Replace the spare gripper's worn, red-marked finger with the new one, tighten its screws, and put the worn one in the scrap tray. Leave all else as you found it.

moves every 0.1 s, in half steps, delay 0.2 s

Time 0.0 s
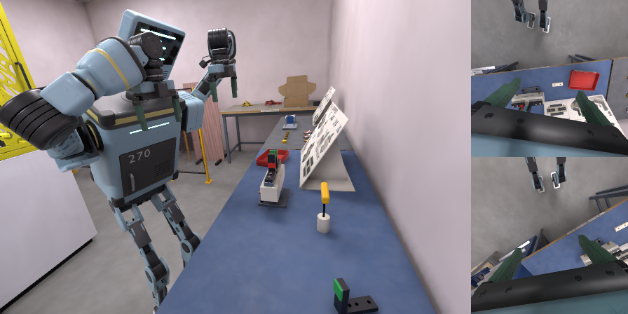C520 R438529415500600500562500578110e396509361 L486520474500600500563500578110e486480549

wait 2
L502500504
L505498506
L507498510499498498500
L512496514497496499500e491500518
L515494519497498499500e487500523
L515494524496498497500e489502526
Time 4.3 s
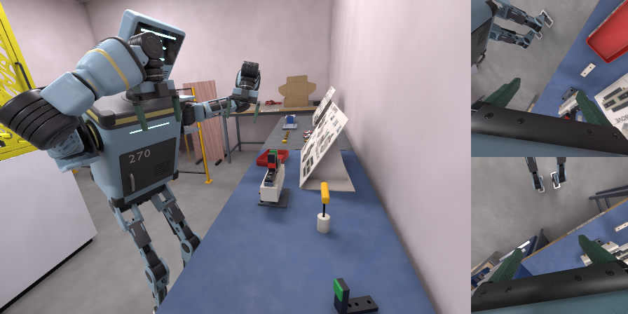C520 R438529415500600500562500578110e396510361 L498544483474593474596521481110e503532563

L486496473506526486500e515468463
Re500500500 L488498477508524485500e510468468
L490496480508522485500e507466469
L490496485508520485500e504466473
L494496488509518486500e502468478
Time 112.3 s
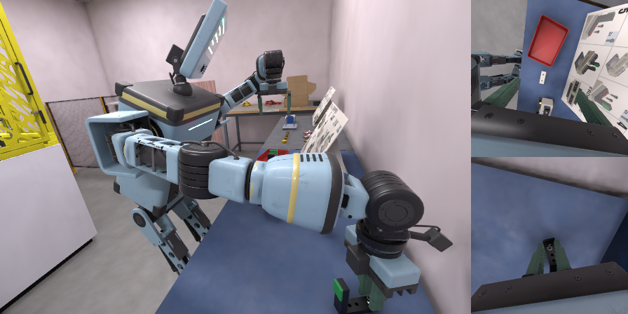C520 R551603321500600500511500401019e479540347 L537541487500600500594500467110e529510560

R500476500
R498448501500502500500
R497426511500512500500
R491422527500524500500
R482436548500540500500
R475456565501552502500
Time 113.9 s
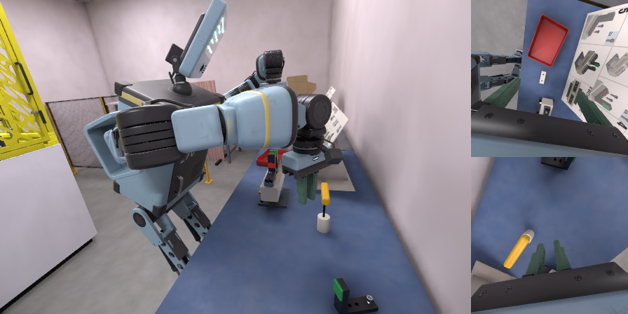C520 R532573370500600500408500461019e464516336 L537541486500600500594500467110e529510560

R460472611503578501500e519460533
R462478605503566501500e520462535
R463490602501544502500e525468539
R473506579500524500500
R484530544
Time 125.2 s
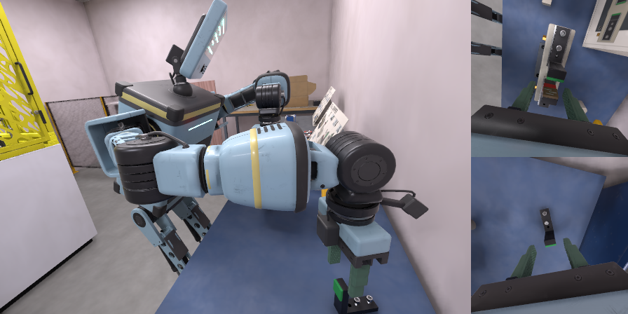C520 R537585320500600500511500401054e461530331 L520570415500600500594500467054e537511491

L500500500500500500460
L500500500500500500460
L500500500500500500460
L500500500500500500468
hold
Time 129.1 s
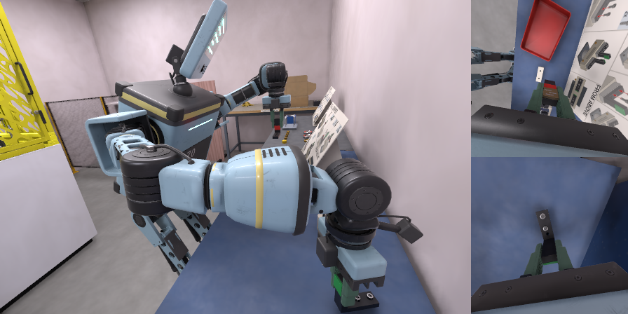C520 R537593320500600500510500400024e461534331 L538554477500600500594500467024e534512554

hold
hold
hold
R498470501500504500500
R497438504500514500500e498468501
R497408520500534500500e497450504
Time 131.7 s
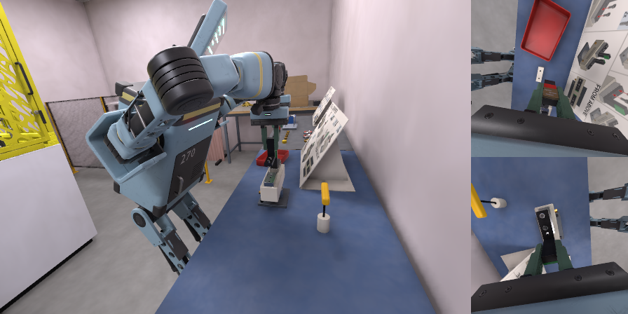C520 R521562416499600500405499531024e475501355 L538554477500600500594500467024e534512554

R500504500
hold
hold
R500506500
R499512498
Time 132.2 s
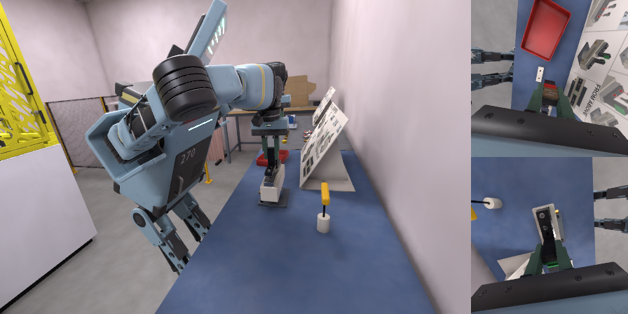C520 R521565415500600500405500531024e475502354 L538554477500600500594500467024e534512554

R499514498
R499512498
R500514500
R500514500
R500508500
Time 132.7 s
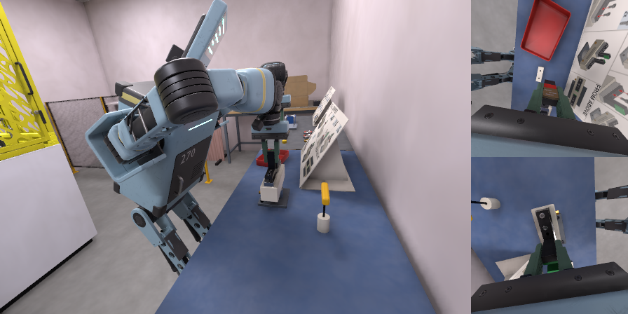C520 R521569415500600500405500531024e476504354 L538554477500600500594500467024e534512554

hold
hold
R500504500
R500506500
R500506500
R500502500
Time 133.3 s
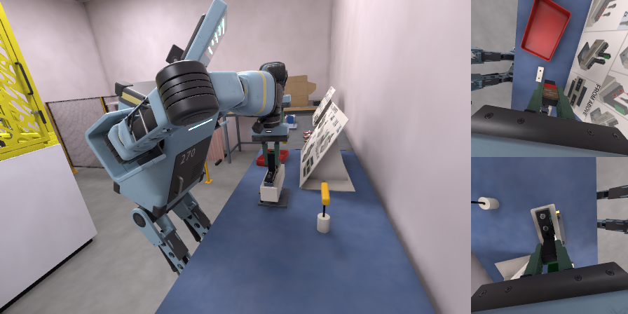C520 R521571415500600500405500531024e476505354 L538554477500600500594500467024e534512554

hold
hold
R500502500500500500526
hold
R500500500
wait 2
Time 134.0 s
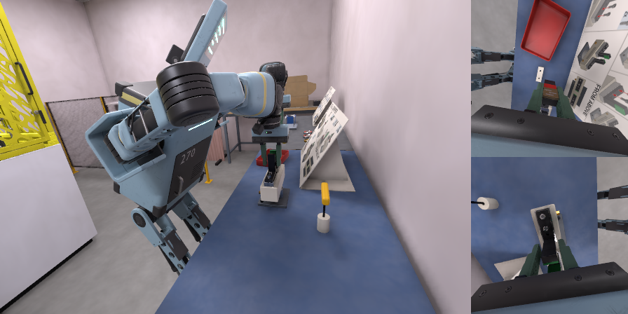C520 R521571415500600500405500531049e476505354 L538554477500600500594500467024e534512554

hold
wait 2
R500476500
R500452500500498500500
R502440495500486500500
R507444487500468500500
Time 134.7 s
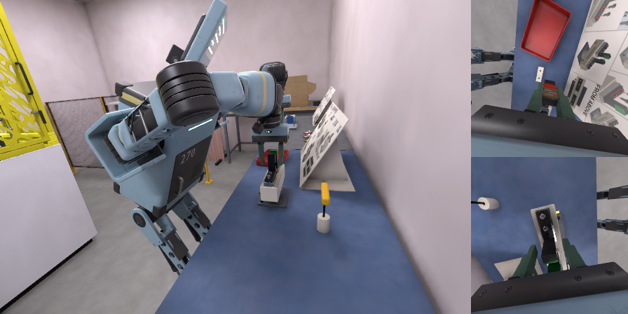C520 R521567415500600500405500531050e475503354 L538554477500600500594500467024e534512554

R518464475500440500500
R528484463500414500500
R532498454500402500500
R532506454500400500500
R531508455500398500500
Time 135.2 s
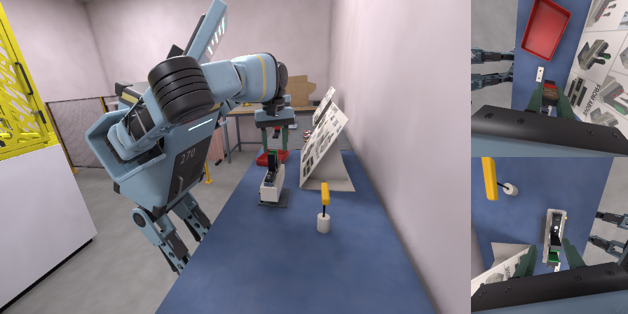C520 R526557409500600500402500479050e474506351 L538554477500600500594500467024e534512554

R531508455500400500500
R532510457500402500500
R530510458499402498500
R530508458499404498500
R530508458499404498500
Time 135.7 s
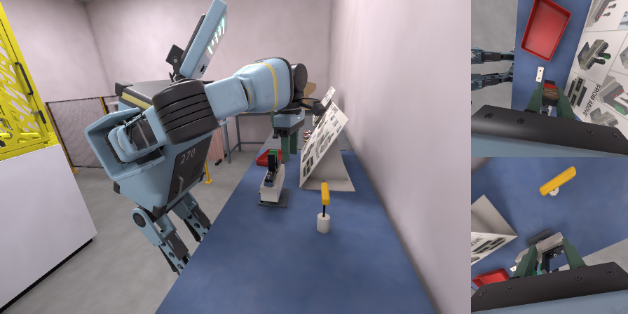C520 R535559396500600500460500409050e475514348 L538554477500600500594500467024e534512554

R530508458500404500500
R530510458500404500500
R531510459499404498500
R528514458499404498500e503506501
R526516459500404500500e506510503
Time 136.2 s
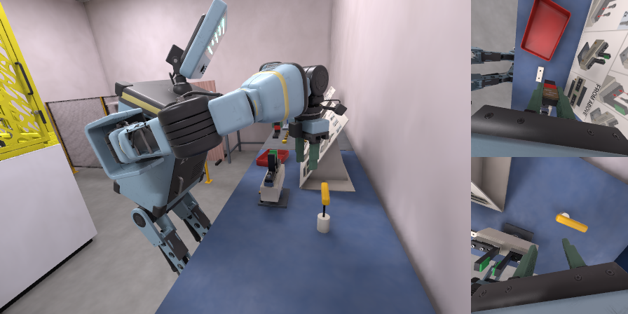C520 R543562385500600500547500412050e477520347 L538554477500600500594500467024e534512554

R526522464500412500500e506518503
R520532474499440498500
R513532482499466498500
R506522490
R501506497500496500500
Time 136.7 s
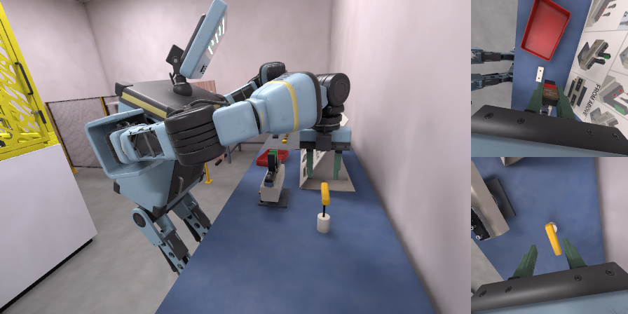C520 R549568376500600500594500465050e478524348 L538554477500600500594500467024e534512554

hold
hold
R500500500
hold
R499522498504500498500
R500550496508500498500
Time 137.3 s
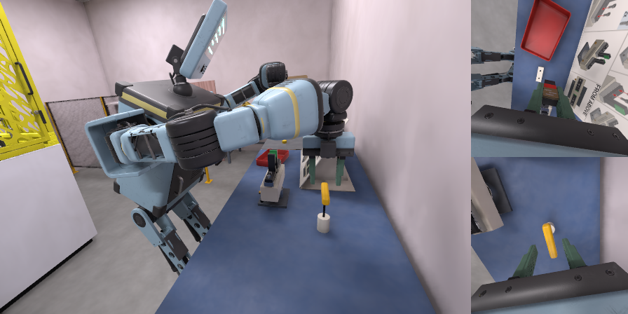C520 R550570375500600500595500469050e478524348 L538554477500600500594500467024e534512554

R499566494
R501566497
R500554500
R501538502
R500520500
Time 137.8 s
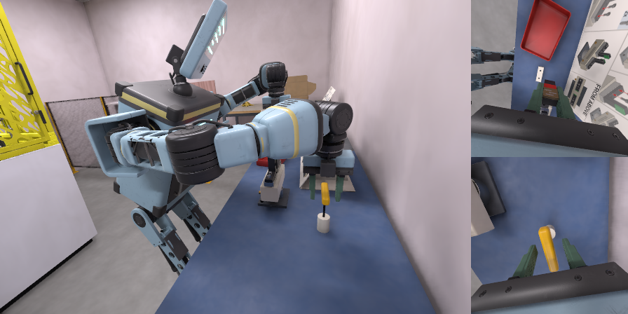C520 R550584374501600504595500469050e477532345 L538554477500600500594500467024e534512554

R498508501502500499500
hold
R500500500500500500460
R500500500500500500460
R501500502500500500460
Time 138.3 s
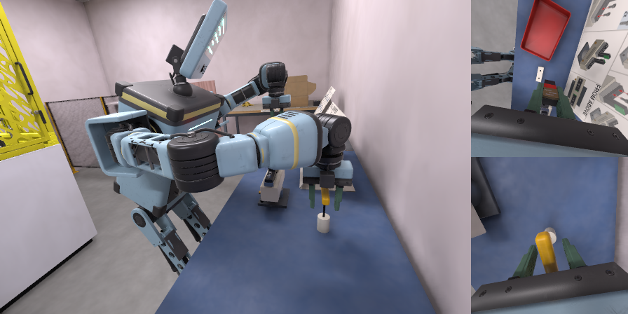C520 R550588374501600504595500469049e477534345 L538554477500600500594500467024e534512554

R500498500500500500471
hold
R500500500
hold
hold
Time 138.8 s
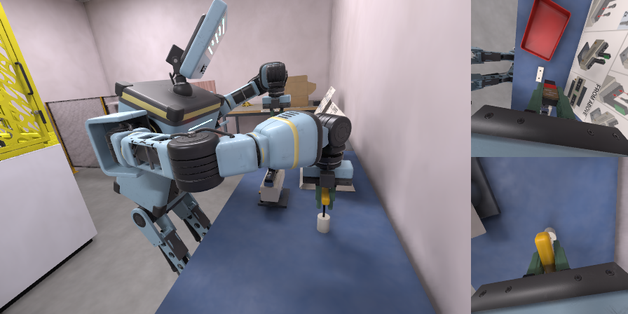C520 R550588374501600504595500469017e477534345 L538554477500600500594500467024e534512554

hold
R501478502496500500500
R502456504492500502500
R500436504493500504500
R501430502
R500438500
R500454500
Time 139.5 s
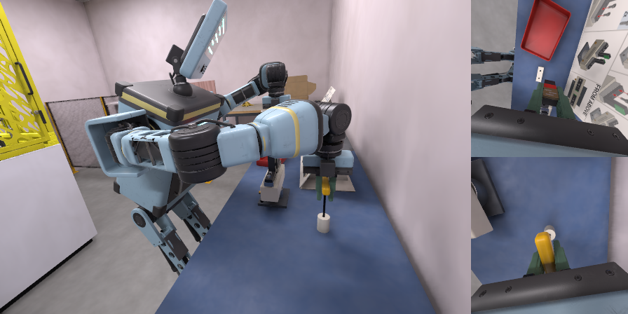C520 R550577375500600500595500469017e478527347 L538554477500600500594500467024e534512554

R500476500
hold
R500500500
hold
R498496501
R494476505
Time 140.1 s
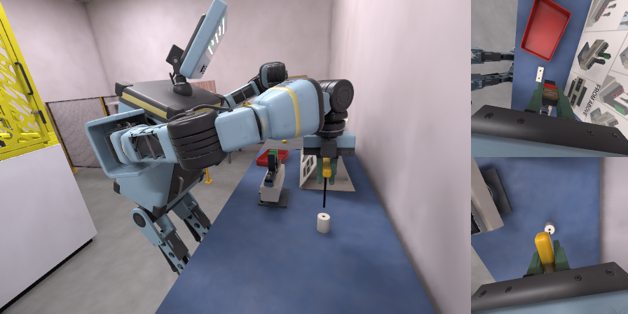C520 R550569375500600500595500469017e479525348 L538554477500600500594500467024e534512554

R487456514500492500500
R477452525500454500500
R468460534500412500500
R462470540500394500500e489484492
R459476543500394500500e489486492
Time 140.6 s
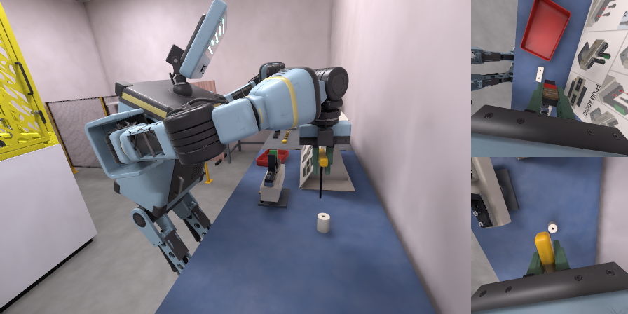C520 R546561379500600500600500493017e477520347 L538554477500600500594500467024e534512554

R458478544501394502500e493492495
R458478544501392502500e491480496
R459480543501392502500e490476498
R459480546500392500500e496488500
R459478546500392500500e492478502
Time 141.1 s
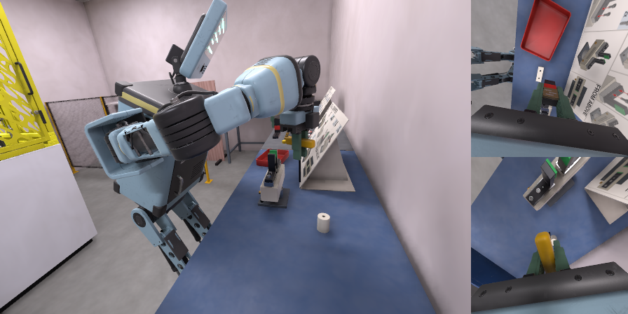C520 R535554391500600500558500581017e474516346 L538554477500600500594500467024e534512554

R459482543501394502500e496478505
R459480546501394502500e501488506
R458488544500396500500e505500506
R465506536500410500500
R475516526501432502500
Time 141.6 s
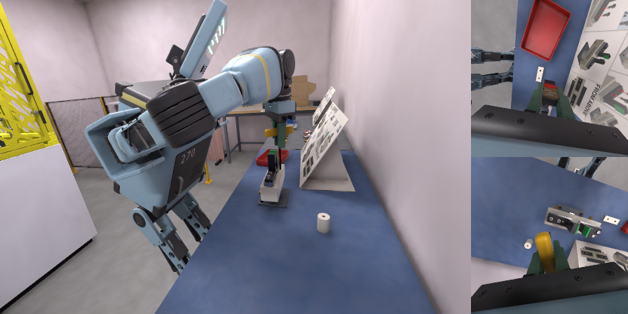C520 R523549403500600500461500592017e474512347 L538554477500600500594500467024e534512554

R487512514501464502500
hold
hold
hold
R500510500
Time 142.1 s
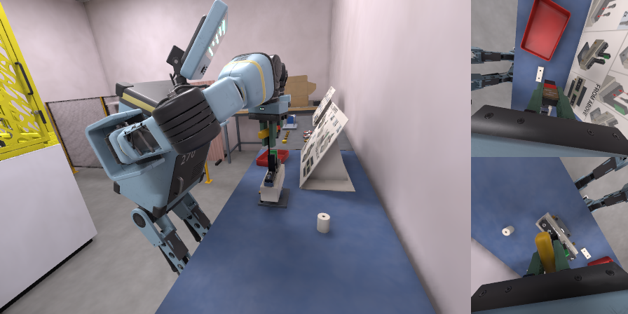C520 R519552408499600500427499569017e475515347 L538554477500600500594500467024e534513554

R502520499499500498500
R502520499
R500512500
hold
hold
